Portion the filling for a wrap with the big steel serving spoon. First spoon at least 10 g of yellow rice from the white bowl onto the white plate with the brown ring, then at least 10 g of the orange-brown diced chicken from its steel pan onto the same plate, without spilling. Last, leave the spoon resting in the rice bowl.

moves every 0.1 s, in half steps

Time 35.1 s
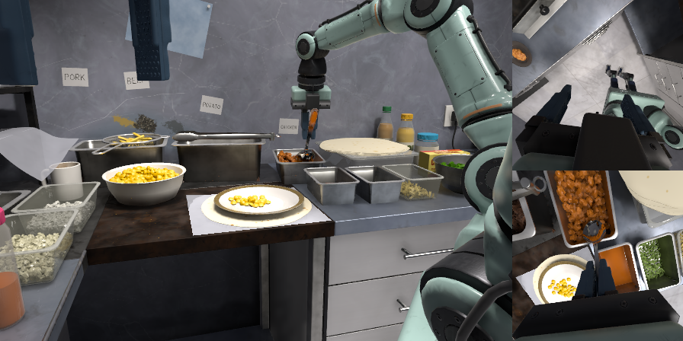C514 R535542498500599517600500500011e581475428 L472501318500600500553500585094e529468276

R505518517488500500500
R505526519498500500500
R505530519506500499500
R504532522510500500500
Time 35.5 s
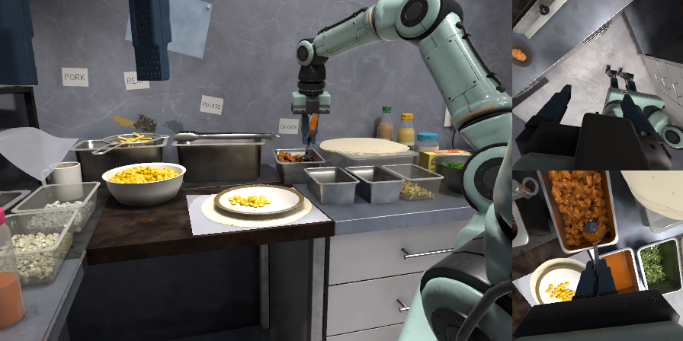C514 R536547501500599516600500500011e579478431 L472501318500600500553500585094e529468276

R504534522514502500500
R504532526518502499500
R504528524520500499500
R502524526520500499500
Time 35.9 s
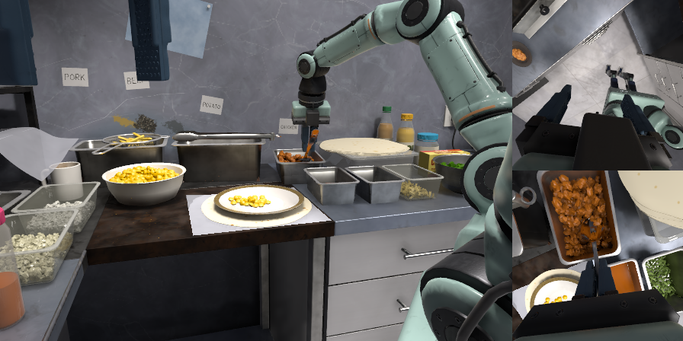C514 R537552506500596527600500500011e579478431 L472501318500600500553500585094e529468276

R502522526522500498500
R502522526522502498500
R502522526524502500500
R502520526524500500500
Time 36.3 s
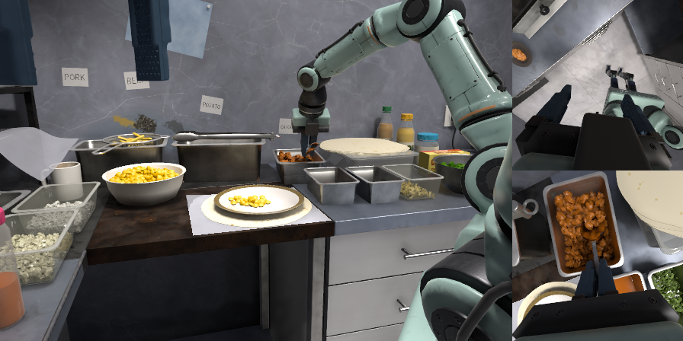C514 R537556510500591542600500500011e579477430 L472501318500600500553500585094e529468276

R502518526524500500500
R500512522526500500500
R499508516526502500500
R495502509528502499500
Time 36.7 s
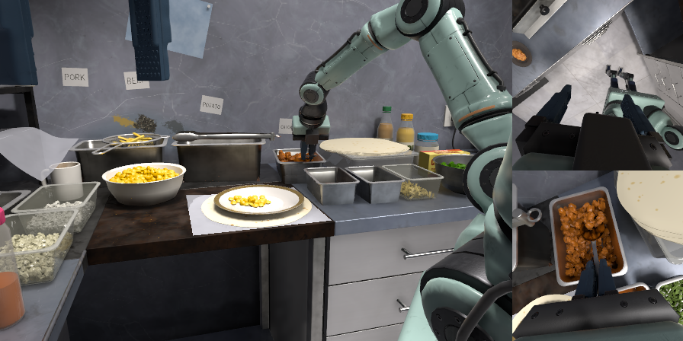C514 R537559514500583556600500500011e578476429 L472501318500600500553500585094e529468276

R492500501528500499500
R489498494530500499500
R486496486528500499500
R483494481528500499500
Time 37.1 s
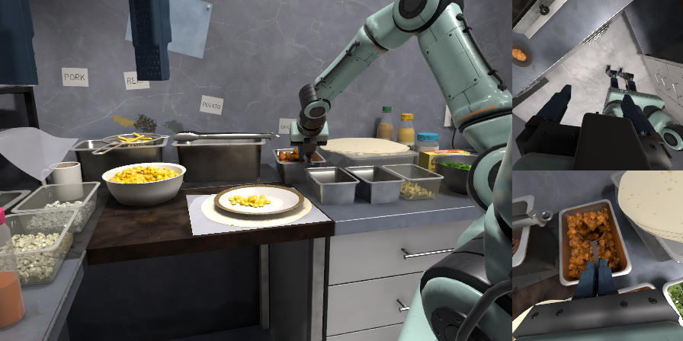C514 R535558513500571571600500500011e575474425 L472501318500600500553500585094e529468276

R484492478526500500500
R488488476524500500500
R490484475520500501500
R492482475516500499500
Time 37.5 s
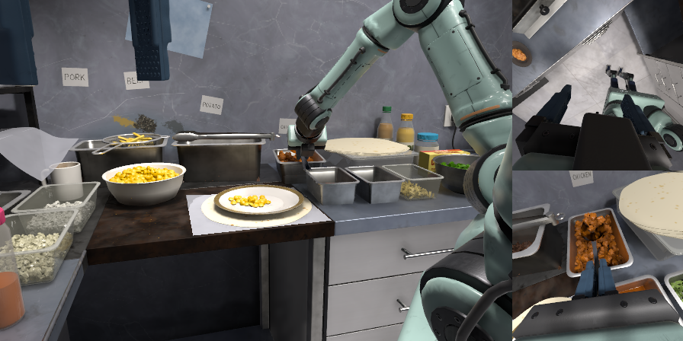C514 R532556508500559581600500500011e574473422 L472501318500600500553500585094e529468276

R492484477512500500500
R495486483508500501500
R496490488506500501500
hold
